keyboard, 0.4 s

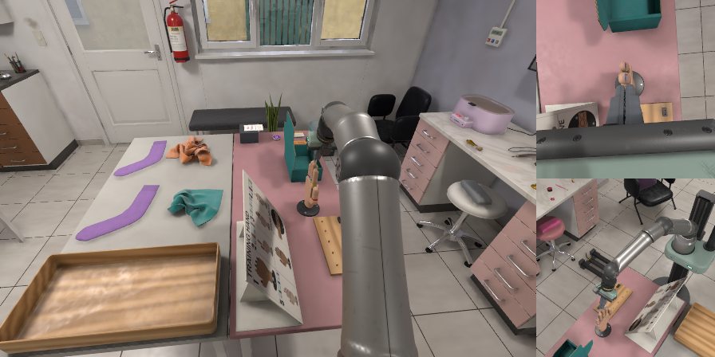R 180 514 790, -7 91 42, 99 3 10, 0. Camera 793, 0 62 79, 100 0 0

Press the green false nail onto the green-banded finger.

> f7
